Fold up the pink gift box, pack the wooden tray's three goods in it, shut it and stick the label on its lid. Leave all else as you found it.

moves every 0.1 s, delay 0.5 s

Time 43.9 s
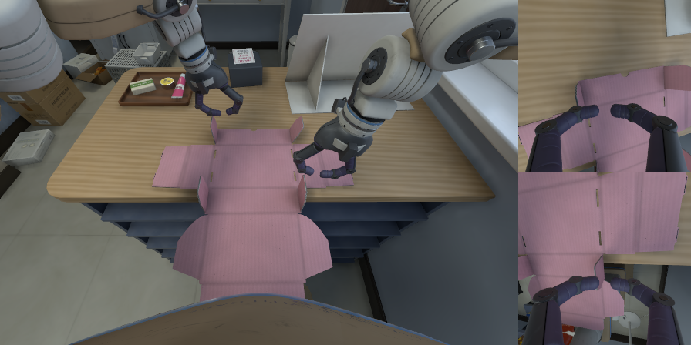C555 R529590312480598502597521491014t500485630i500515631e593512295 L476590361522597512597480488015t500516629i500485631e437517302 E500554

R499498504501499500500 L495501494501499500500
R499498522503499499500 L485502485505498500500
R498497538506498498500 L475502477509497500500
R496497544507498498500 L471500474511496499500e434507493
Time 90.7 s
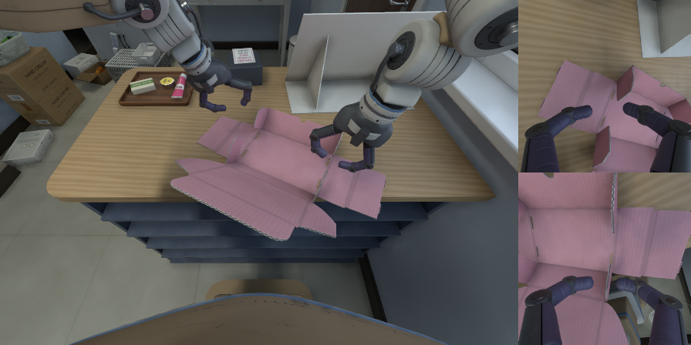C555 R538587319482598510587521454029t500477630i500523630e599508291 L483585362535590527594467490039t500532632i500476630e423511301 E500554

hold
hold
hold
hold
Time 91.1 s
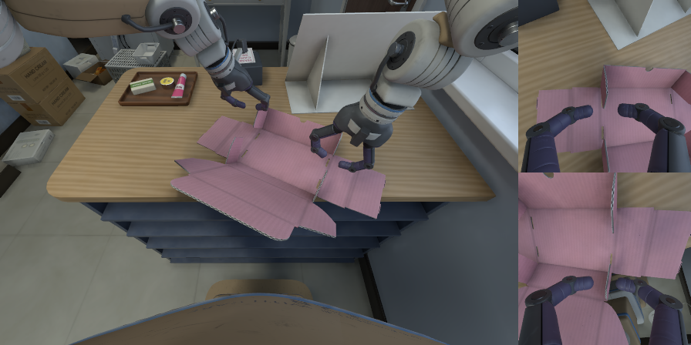C555 R538587319482598510586521454029t500477630i500523630e599508291 L495587363537589527585479452033t500526631i500477631e432511301 E500554

hold
L498499499
L497499499
hold
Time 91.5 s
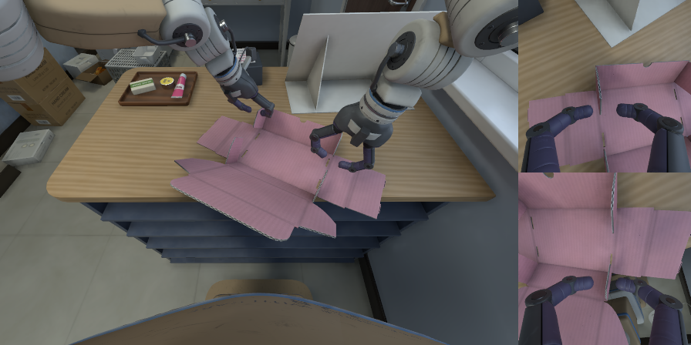C555 R538587319482598510587521454029t500477630i500523630e599508291 L498590363538589527582482446031t500524630i500477631e435514301 E500554

hold
L499498498
hold
R499508498500501500500t500502500i500498500 L499507498t500499499i500502499
R499525497t500504499i500495498 L499522499t500495498i500509497
R498533497t500502500i500498500 L499529499t500499499i500504499
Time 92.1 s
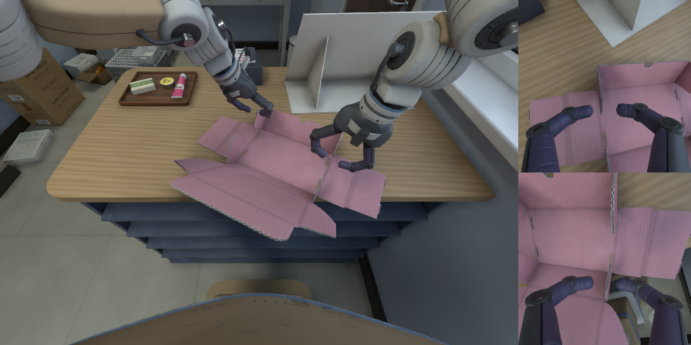C555 R538587319481598510586521454029t500477630i500523630e599508291 L497590363538589527582481446031t500524630i500477631e435514301 E500554

R498528498t500500501 L499523499t500494498i500510496
R499516499 L499512498t500501501i500497502
R499505498 L499504498
Rt500499500
Lt500501501
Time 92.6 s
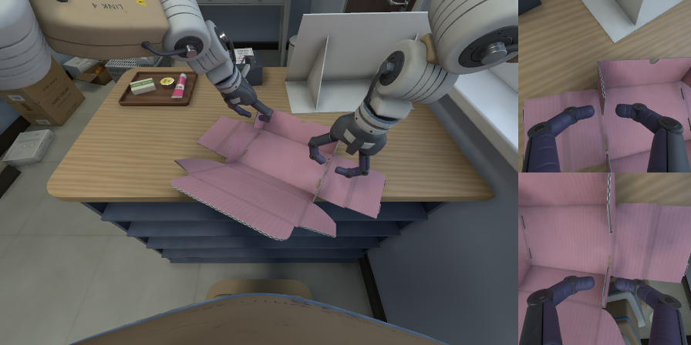C555 R538594318482598509586521454024t500479629i500520630e599511293 L497596363538589527582481446024t500521629i500481629e435516302 E500554

hold
hold
hold
R499498499 L499498498
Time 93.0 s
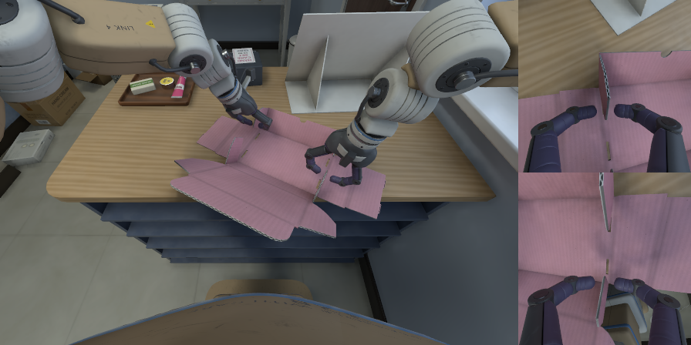C555 R537601318482598510586521454025t500479630i500520630e598516294 L497602363538589527582481446024t500521629i500481630e435520303 E500554

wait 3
Rt500505500i500495500 Lt500494500i500505500
hold
Rt500505500 Li500505500
Rt500503500i500495500 Lt500497500i500505500
Rt500503500i500495500 Lt500498500i500505500
Ri500495500 Lt500503500i500505500
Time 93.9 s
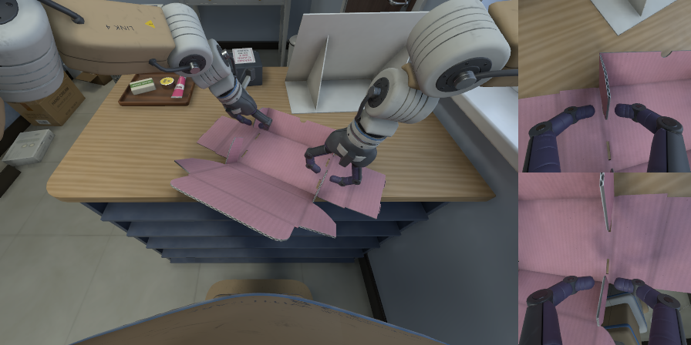C555 R537601318482598510586521454026t500478630i500520630e598516294 L497602363538589527582481446026t500522630i500479631e435520303 E500554

Rt500503500i500495500 Li500505500
Rt500504500i500495500 Lt500503500i500505500
Rt500504500i500495500 Li500505500
Rt500504500i500495500 Li500505500
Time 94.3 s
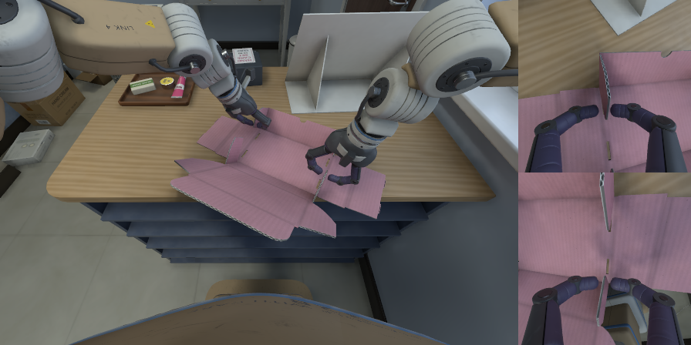C555 R537601318482598510586521454014t500484630i500515630e598516294 L497602363538589527582481446014t500515630i500485631e435520303 E500554

Rt500504500i500496500 Lt500496499i500502498
Rt500501498i500497498 Lt500491497i500508495
R499499499t500506495i500489493 Lt500494500i500502500
Rt500511491i500482486 Lt500495501
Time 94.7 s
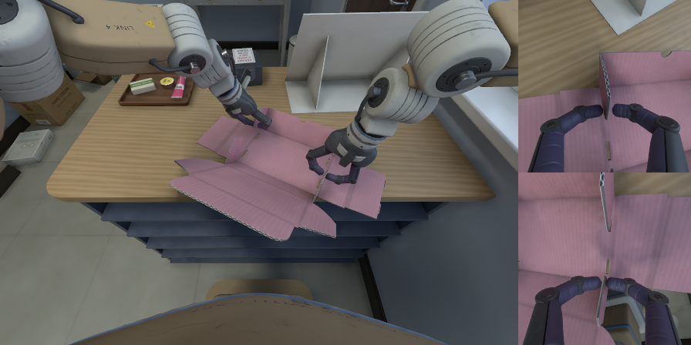C555 R537601318482598510586521454005t500488630i500509631e598516294 L497602363538589527582481446011t500518630i500491631e435520303 E500554

Rt500513491i500480485 Lt500498499i500504498
Rt500513491i500480485 Lt500493495i500513491
Lt500488491i500520484
hold
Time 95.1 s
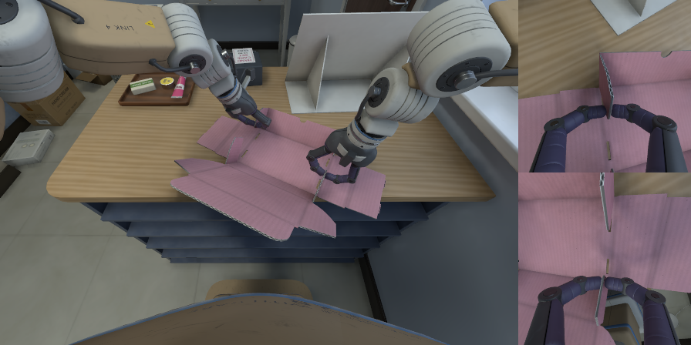C555 R537601318482598510586521454001t500490630i500507631e598516294 L497602363538589527582481446001t500513629i500496629e435520303 E500554

Lt500487492i500520485
hold
hold
Li500521485
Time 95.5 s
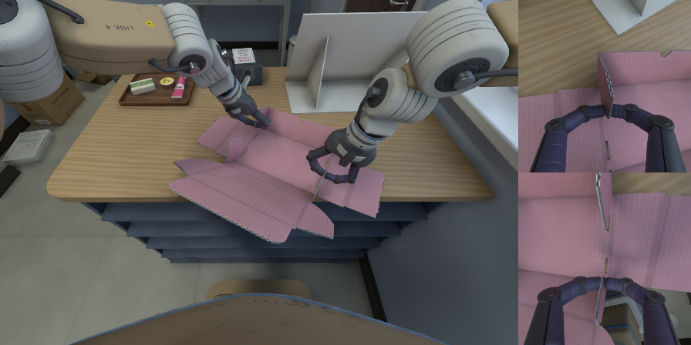C555 R537601318482598509586520453000t500491629i500506630e598516295 L497601363538589527582482446000t500512629i500495630e435520303 E500554

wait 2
R498498500501499500500 L498499497499500500500
R497498500501498500500 L495499496498498500500
R496498502500495501500 L488499492497495501500
R494499505500491501500 L481499488495491502500
R492500508500487500500 L475500483493488502500
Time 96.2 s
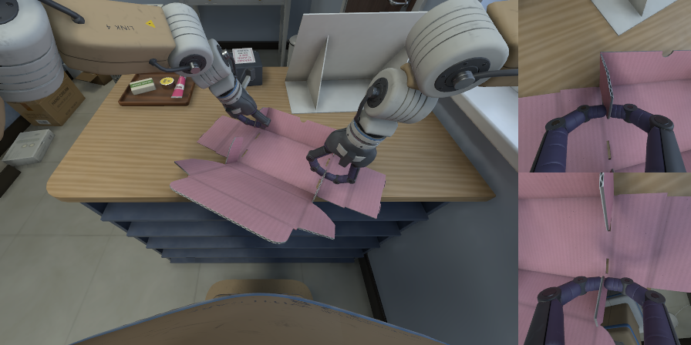C555 R537601318482598509586520453000t500491629i500506630e598516295 L497602363537589527582482446000t500511629i500495630e435520303 E500554

R490501510501485500500e488499505 L471501480491486502500
R488502512501485501500 L471502479490485502500
R488503514501486501500 L472503478490485502500
R488505515500487501500 L475505477491486502500
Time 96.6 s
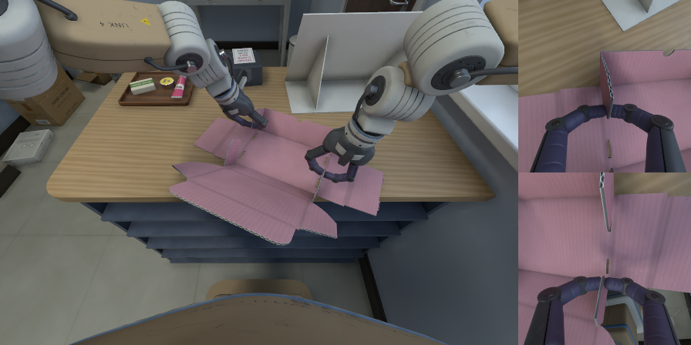C555 R536601319481598508588520458000t500490629i500506630e597516295 L494602361535590527585482451000t500511629i500495630e434519303 E500554

R487506514500487501500 L478506477491488501500
R487506513501489500500 L482507479492489501500
R489507512501491500500 L486507482493491500500
R492508510501494501500 L491508486495494500500
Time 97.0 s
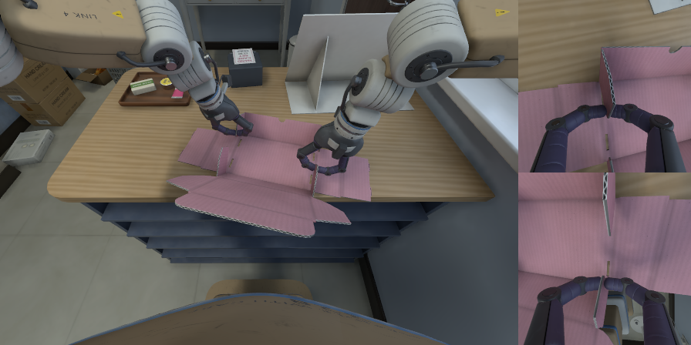C555 R532602324480598504595520478000t500490630i500506630e593516297 L482603354526594522594480472000t500511630i500496630e426517303 E500554

R494510507 L496509489497497500500
R496511505t500514490i500481488 L499509492
R498510503 L501508494
R498509502 L501508495
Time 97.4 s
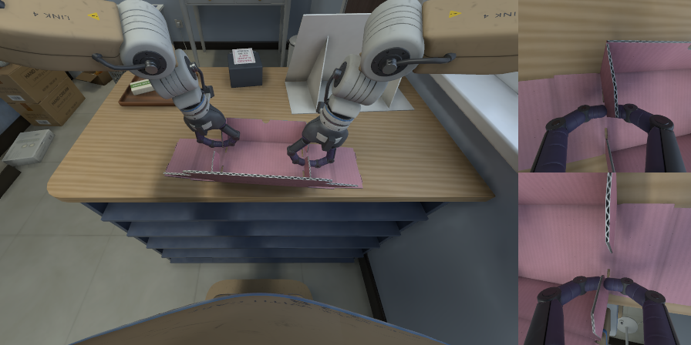C555 R528605330480598500598520495000t500490630i500506629e585517300 L473605346521596516598480492000t500512630i500496630e419516302 E500554

R498509501 L502508496
R498506501500500500500 L501506497
R499503500t500515489i500482490 Li500519487
hold
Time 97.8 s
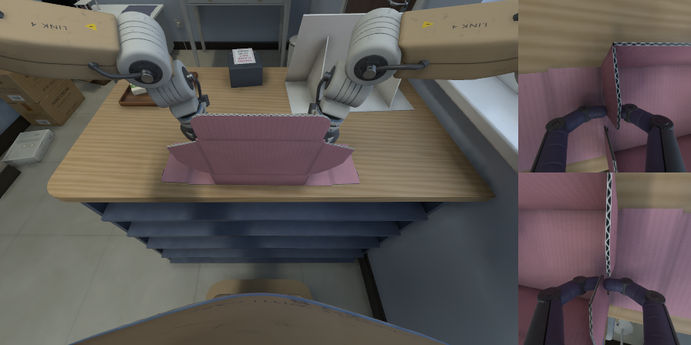C555 R526609333480598500598520499000t500489631i500506628e581520301 L472609343520597514598480497000t500512630i500496629e417518302 E500554

hold
L500495500t500493495i500510494
L500490502t500501500i500501500
L499487505t500502500i500498500
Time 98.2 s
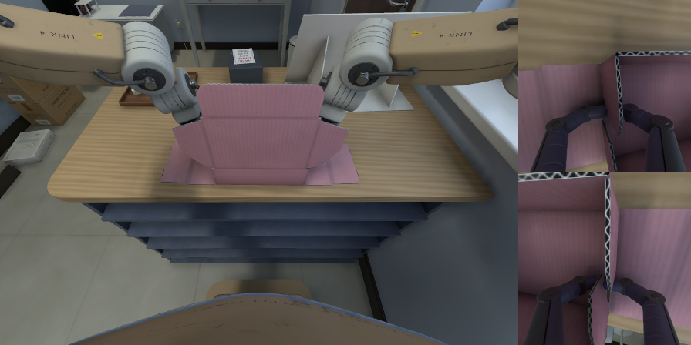C555 R525611334480598499598520500000t500489631i500506628e579522302 L472611342520597514598480497000t500512630i500496629e417520303 E500554

Rt500515488i500483491 L499485507t500504500i500496500
L499481509t500509500i500486500
L499476511t500513500i500482501
L498471510497497499500t500508500
L498466509494492498500t500503500i500492501
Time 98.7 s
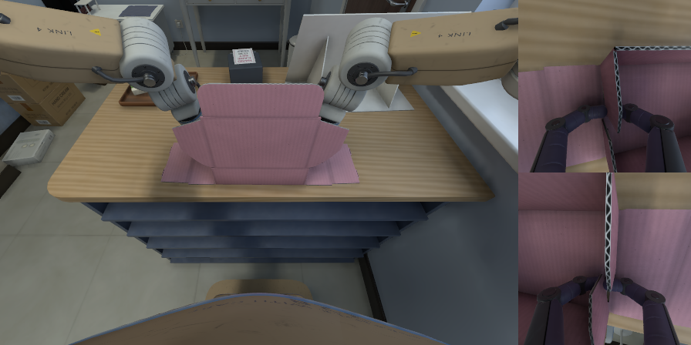C555 R525611334480598500598520500000t500489631i500505628e579522302 L472610342520597514598480497000t500513630i500496629e417519303 E500554

L498466506491489497500t500499500i500497501
L498469503490487496500
Rt500516487i500483492 L497481499491486496500
L495493496491484497500
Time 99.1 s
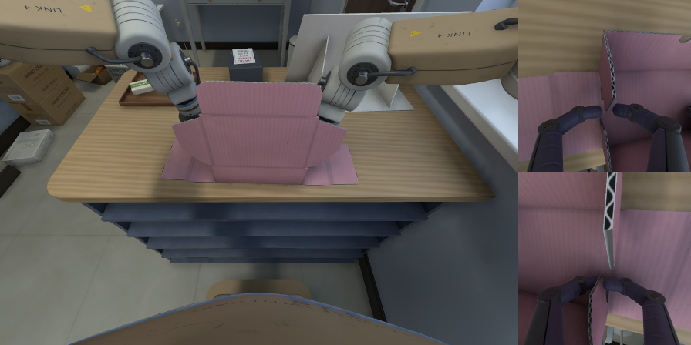C555 R525611334480598500598520500000t500489631i500505628e579522302 L472602346521597513598479496019t500521631i500486629e419515302 E500554

L494501495491484497500
L494502494492484497500
L494501494493485497500
Rt500516486i500484493 L495501494492485497500
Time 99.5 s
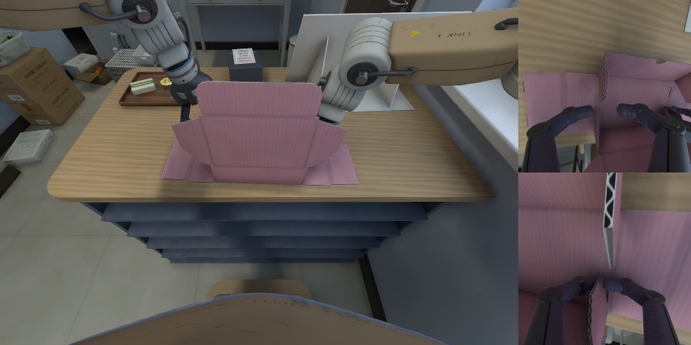C555 R525611334480598500598520500000t500489631i500505628e579522302 L471589350524597505596476513030t500524630i500478630e423510300 E500554

L495501494492484497500
L495501494492484497500
L494501494492485497500
L495500494493485496500
